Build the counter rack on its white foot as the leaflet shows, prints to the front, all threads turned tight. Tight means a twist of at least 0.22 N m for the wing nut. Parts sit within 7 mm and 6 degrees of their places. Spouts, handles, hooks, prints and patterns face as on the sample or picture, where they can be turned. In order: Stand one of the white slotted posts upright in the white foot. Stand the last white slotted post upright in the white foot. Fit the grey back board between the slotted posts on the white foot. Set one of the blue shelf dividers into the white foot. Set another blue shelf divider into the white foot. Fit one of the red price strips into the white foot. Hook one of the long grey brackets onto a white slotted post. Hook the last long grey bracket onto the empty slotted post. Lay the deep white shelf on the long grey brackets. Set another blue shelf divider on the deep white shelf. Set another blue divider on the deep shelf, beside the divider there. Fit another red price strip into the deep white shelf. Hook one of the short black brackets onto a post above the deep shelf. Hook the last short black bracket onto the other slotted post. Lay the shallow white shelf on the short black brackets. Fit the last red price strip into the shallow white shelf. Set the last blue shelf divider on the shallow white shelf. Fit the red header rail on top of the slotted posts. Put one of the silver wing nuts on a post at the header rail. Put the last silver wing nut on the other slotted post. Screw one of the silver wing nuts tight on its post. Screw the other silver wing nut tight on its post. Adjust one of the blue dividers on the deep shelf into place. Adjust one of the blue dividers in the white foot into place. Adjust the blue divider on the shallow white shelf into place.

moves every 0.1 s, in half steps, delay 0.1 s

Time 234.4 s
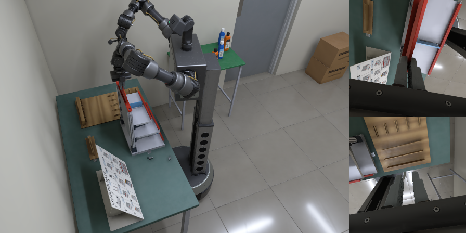C546 R416794683497600499462500593018e443709737 L428777580500600500593501538005e459692527

hold
hold
hold
hold
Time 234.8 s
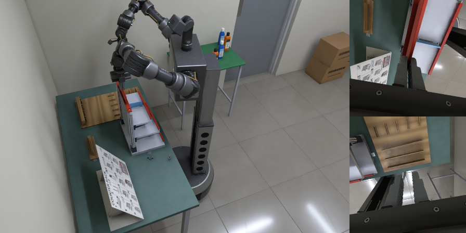C546 R416794683497600499462500593018e443709737 L428777579500600500593500538005e459692526

L500504500
L501508502
L503512500502502499500
L503512500
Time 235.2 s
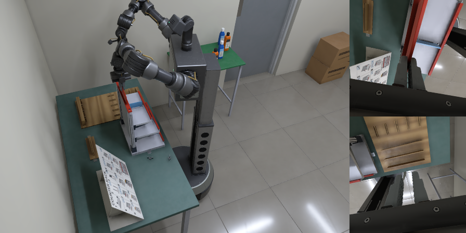C546 R415794683497600499462500593018e443709737 L428778579500600500593500537005e459693526

L500512500
L500510500
L500510500
L500512500
